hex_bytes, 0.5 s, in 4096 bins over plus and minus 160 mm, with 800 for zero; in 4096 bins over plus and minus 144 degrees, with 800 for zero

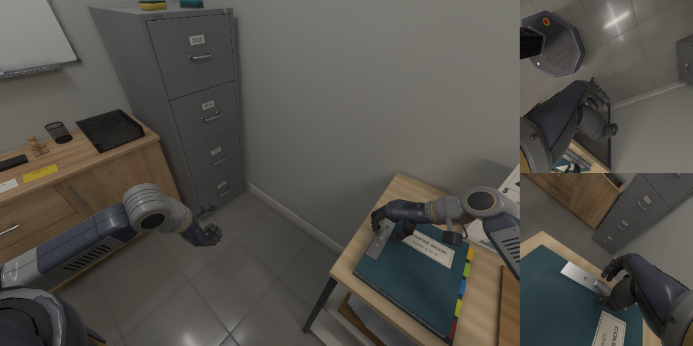R 372 541 347, -3 100 1, -73 -3 68, 33, tips 15 23 124, 24 71 126, 7 71 125, -10 41 66, -21 38 59. L -136 493 362, 49 43 76, 17 -90 40, 47, tips 15 -16 124, 21 -78 125, 4 -78 125, -13 -78 122, -28 -80 109. Base. Camera 595, 0 66 75, 100 0 0

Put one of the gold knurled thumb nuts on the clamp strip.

83D9006A87187C5899A58800800800800800800800800800800800800800800800800800800800800800832800800800800800800800800800800800800800800800800800800
